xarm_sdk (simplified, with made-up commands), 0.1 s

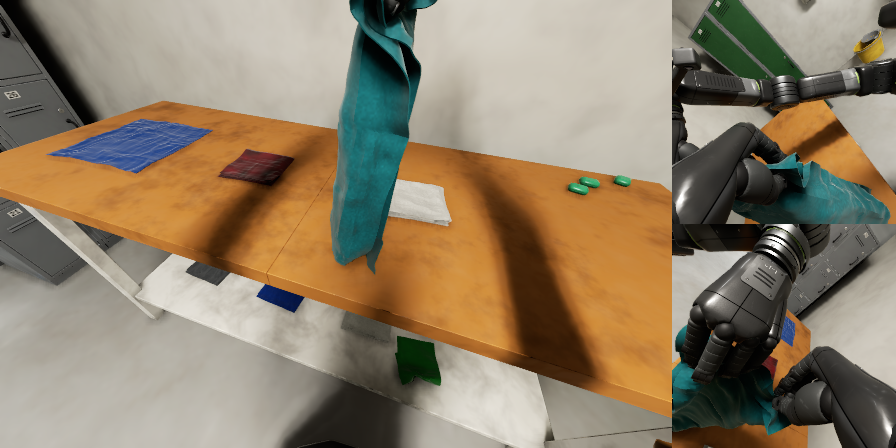R 549 -152 1252, 14 4 -99, 52 85 11, 0, tips 16 41 125, 19 55 126, 4 50 126, -13 47 122, -27 49 110. L 455 -96 1224, 2 -22 -98, 39 90 -19, 0, tips 8 -47 121, 20 -53 126, 3 -59 127, -13 -48 121, -28 -50 109. Head -10 30. Camera 204 -17 1214, 71 -15 -69, -16 -99 4
right.set_servo_cartesian([548.8, -152.1, 1252.1, 173.8, 5.8, 147.9])
right.set_gripper_position(0)
right.move_thumb(15.8, 41.2, 124.8)
right.move_index(19.3, 55.1, 126.3)
right.move_middle(4.3, 50.1, 125.6)
right.move_ring(-12.6, 46.6, 121.8)
right.move_little(-27.2, 48.8, 109.5)
left.set_servo_cartesian([454.6, -95.8, 1224.4, -168.9, 6.0, 157.8])
left.set_gripper_position(0)
left.move_thumb(8.4, -46.8, 120.8)
left.move_index(20.2, -53.2, 125.7)
left.move_middle(3.4, -58.6, 126.9)
left.move_ring(-13.0, -47.6, 121.4)
left.move_little(-27.5, -49.6, 109.4)
head.move(-9.8, 29.7)

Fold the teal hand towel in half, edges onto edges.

right.set_servo_cartesian([548.7, -152.0, 1252.2, 173.8, 5.7, 147.9])
right.move_thumb(19.8, 74.7, 107.2)
right.move_index(19.6, 34.3, 117.1)
right.move_middle(4.8, 41.3, 120.8)
right.move_ring(-12.6, 47.3, 121.8)
right.move_little(-27.1, 49.2, 109.1)
left.set_servo_cartesian([454.7, -95.8, 1224.5, -168.9, 6.0, 157.8])
left.move_thumb(18.4, -68.5, 109.9)
left.move_index(19.6, -34.2, 117.1)
left.move_middle(4.5, -46.0, 120.8)
left.move_ring(-12.9, -47.2, 121.2)
left.move_little(-27.1, -49.9, 108.8)
head.move(-9.9, 29.8)
